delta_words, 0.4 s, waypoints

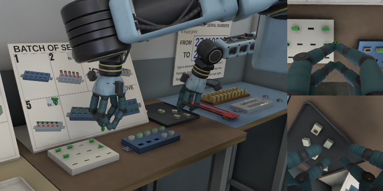R 173 337 1070, -24 95 19, -3 19 -98, 37, tips 19 -26 111, 19 27 111, -19 17 131, -19 -17 131. L -73 311 796, 0 100 0, 73 0 68, 0, tips 19 7 131, 19 -7 131, -19 -6 130, -19 5 130. Base. Camera 394, 2 27 96, 100 -8 0

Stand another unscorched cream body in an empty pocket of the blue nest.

R right 4 down 18 away 15 tipnear 12 cw 30 tipleft 1 close 1t500500500i500499499m500500500r500500500 L right 80 down 6 away 35 tipaway 0t500492497i500513494m500510495r500490495
